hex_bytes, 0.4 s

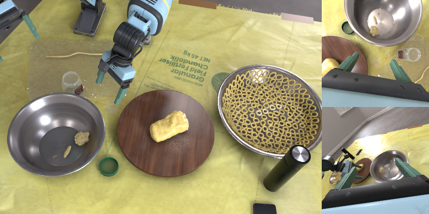R -342 795 687, 57 36 -74, -82 27 -50, 110. L -91 959 664, -30 92 -26, -64 1 76, 90. Camera 1124, 7 84 53, 100 -8 0

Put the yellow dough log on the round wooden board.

8008008008008008000007FF7FE77C8008008002D8
